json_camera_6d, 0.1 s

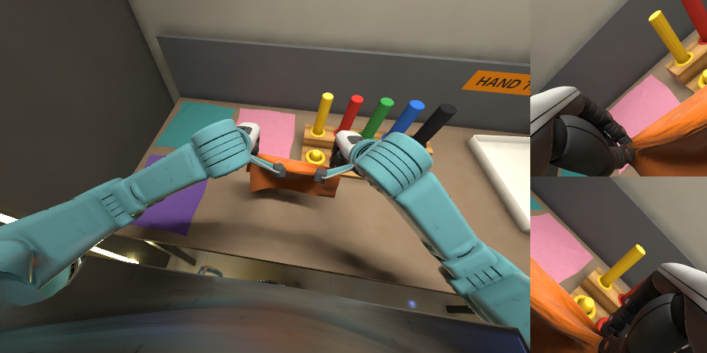R 171 -30 499, 2 41 91, 11 -91 41, 2, tips 13 31 124, 21 44 123, 4 53 124. L -33 -51 511, 1 42 91, -10 90 -41, 0, tips 19 -47 122, 21 -59 126, 5 -46 123. Base. Head 9 57. Camera 1413, 0 -54 -84
{"right": {"position": [0.171, -0.030, 0.499], "rotation": [-0.994, -0.091, 0.059, 0.107, -0.905, 0.411], "gripper": 0.002, "thumb": [0.013, 0.031, 0.124], "index": [0.021, 0.044, 0.123], "middle": [0.004, 0.053, 0.124]}, "left": {"position": [-0.033, -0.051, 0.511], "rotation": [0.995, 0.089, -0.056, -0.104, 0.904, -0.414], "gripper": 0.000, "thumb": [0.019, -0.047, 0.122], "index": [0.021, -0.059, 0.126], "middle": [0.005, -0.046, 0.123]}, "base": [0.000, 0.000, 0.000], "head": [0.149, 1.001]}

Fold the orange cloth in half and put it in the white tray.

{"right": {"position": [0.194, -0.030, 0.496], "rotation": [-0.995, -0.083, 0.058, 0.100, -0.915, 0.390], "gripper": 0.000, "thumb": [0.016, 0.039, 0.122], "index": [0.020, 0.042, 0.122], "middle": [0.004, 0.053, 0.124]}, "left": {"position": [-0.011, -0.048, 0.507], "rotation": [0.995, 0.085, -0.054, -0.099, 0.914, -0.394], "gripper": 0.000, "thumb": [0.016, -0.051, 0.120], "index": [0.021, -0.048, 0.122], "middle": [0.005, -0.047, 0.123]}, "base": [0.000, 0.000, 0.000], "head": [0.147, 1.001]}
